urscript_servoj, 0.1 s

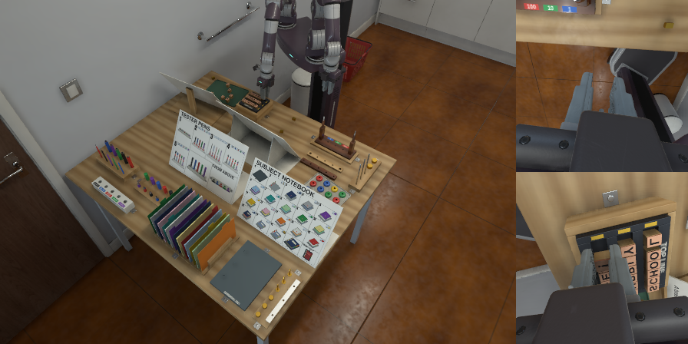R joints -51 38 30 83 -8 22 -59, 353 152 106, 12 6 -99, 88 45 14, 19. L joints 72 -3 20 129 -1 34 -50, 137 431 269, -1 0 -100, 35 -94 -1, 23. Torso joints 794. Base. Camera 1013 1646 1420, -24 -59 -77, -91 41 -3
servoj([-0.8864, 0.6662, 0.5276, 1.4466, -0.1446, 0.3754, -1.0275]) # right
rq_move(203) # right
servoj([1.2502, -0.0503, 0.3498, 2.2459, -0.0221, 0.5968, -0.8791]) # left
rq_move(192) # left
set_torso([0.794])
set_base([0.000, 0.000, 0.0000])

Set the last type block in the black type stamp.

servoj([-0.8854, 0.6761, 0.5293, 1.4407, -0.1470, 0.3702, -1.0263]) # right
rq_move(219) # right
set_base([0.000, 0.000, 0.0001])
